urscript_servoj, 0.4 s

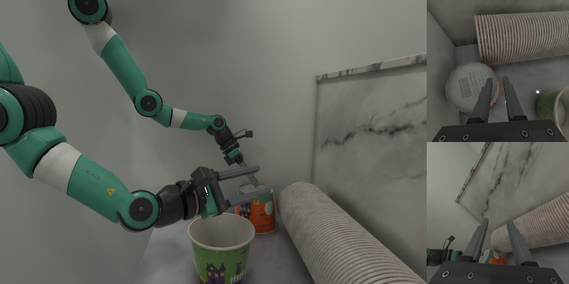R joints -12 19 37 -39 45 -99, 486 16 305, 78 62 5, 43 -49 -76, 40. L joints 25 22 56 -155 49 -30, 474 339 186, 58 -7 -81, 7 -99 14, 22. Torso joints 436. Base. Camera 486 -466 473, -19 97 -18, 98 19 -1
servoj([-0.2167, 0.3242, 0.6423, -0.6736, 0.7779, -1.7359]) # right
rq_move(127) # right
servoj([0.4406, 0.3853, 0.9794, -2.7138, 0.8631, -0.5217]) # left
rq_move(185) # left
set_torso([0.436])
set_base([0.000, 0.000, 0.0000])

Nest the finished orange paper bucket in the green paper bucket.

servoj([-0.2165, 0.3246, 0.6412, -0.6734, 0.7789, -1.7364]) # right
servoj([0.4304, 0.4644, 0.7406, -2.6562, 0.7198, -0.6145]) # left
rq_move(198) # left
set_base([0.000, 0.000, 0.0001])
